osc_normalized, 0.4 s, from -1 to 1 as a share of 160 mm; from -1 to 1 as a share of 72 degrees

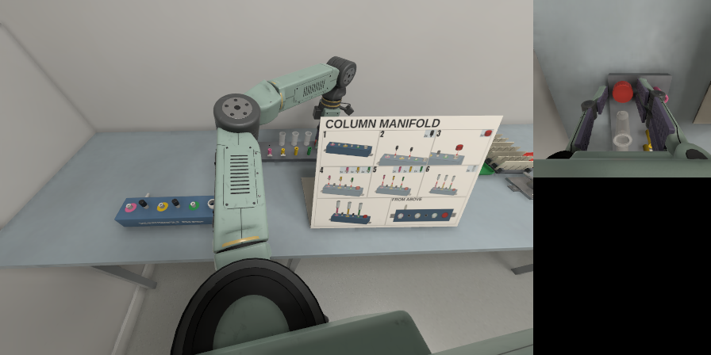R 758 -323 41, 0 0 -100, -99 16 0, 46. Base. Head -10 50. Camera 232 -14 484, 64 -11 -76, -18 -98 0

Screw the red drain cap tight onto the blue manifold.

[0.001, 0.001, -0.002, 0.000, 0.000, 0.000, 0.70, 0.000, 0.000, 0.000, 0.000, 0.000]
